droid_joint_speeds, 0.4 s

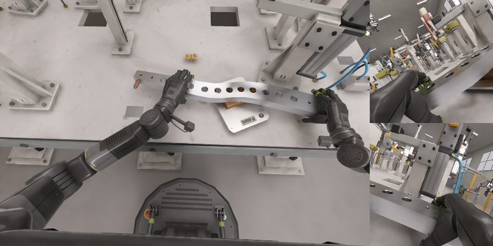R joints 28 84 -66 104 -68 -40 168, 491 -439 47, 64 20 -75, 77 -25 59, 96, tips 15 -11 123, 21 103 125, 4 105 125, -13 105 121, -28 105 102. L joints 33 26 -55 106 148 39 -109, 552 11 52, 58 -30 -76, -73 21 -65, 79, tips 15 0 125, 21 -94 125, 4 -94 126, -13 -94 122, -28 -96 107. Torso joints 137. Camera 179 1 585, 39 3 -92, 4 -100 -1

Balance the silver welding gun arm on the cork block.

[-0.02, 0.22, 0.02, 0.26, 0.13, -0.05, -0.07, 0.00, 0.001, 0.003, 0.003, 0.000, 0.000, 0.000, 0.000, 0.000, 0.000, 0.000, 0.000, 0.000, 0.003, -0.003, 0.001, 0.06, 0.10, -0.04, 0.27, 0.17, 0.21, -0.11, 0.17, 0.000, 0.000, 0.000, 0.000, 0.000, 0.000, 0.000, 0.000, 0.000, 0.000, 0.000, 0.000, 0.000, 0.000, 0.000, 0.000]
